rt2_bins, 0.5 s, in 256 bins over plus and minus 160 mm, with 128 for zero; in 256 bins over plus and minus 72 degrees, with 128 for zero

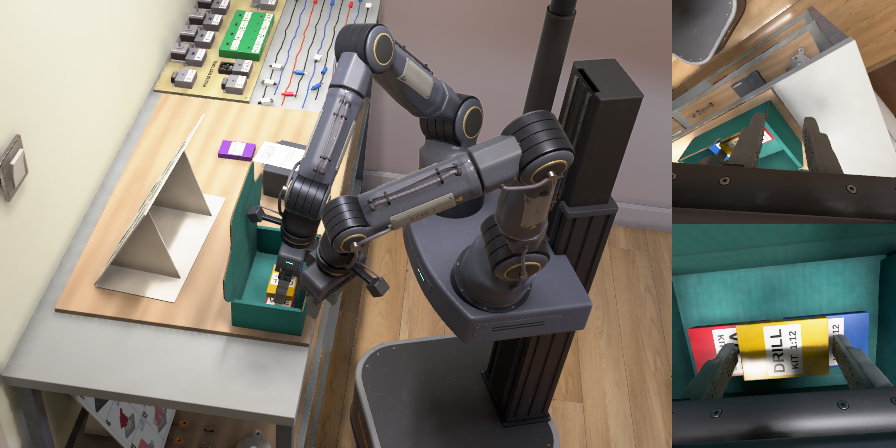R 472 80 43, 16 -6 -99, -35 -94 0, 90. L 442 285 184, 9 -18 -98, 83 56 -3, 36. Base. Camera 697 1330 1330, -19 -72 -67, -98 20 6

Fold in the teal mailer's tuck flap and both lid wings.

0 121 130 196 118 120 148 115 204 112 148 112 125 80 172 128 128 128
